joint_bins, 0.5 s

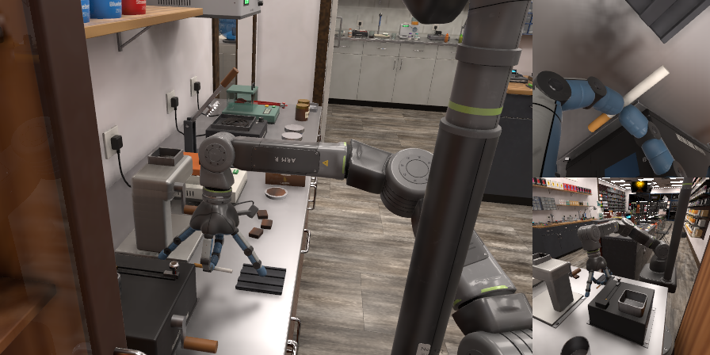R joints -21 59 78 73 134 -87 90, 254 508 45, -19 3 -98, -98 1 19, 2, tips 0 -9 133, 109 0 134, 0 9 134, -109 0 134. Camera -464 297 596, 90 13 -41, 16 -99 4

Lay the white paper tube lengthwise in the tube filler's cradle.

131 119 153 112 122 102 31 0 128 128 128 125 128 130 128 128 128 131 128 130
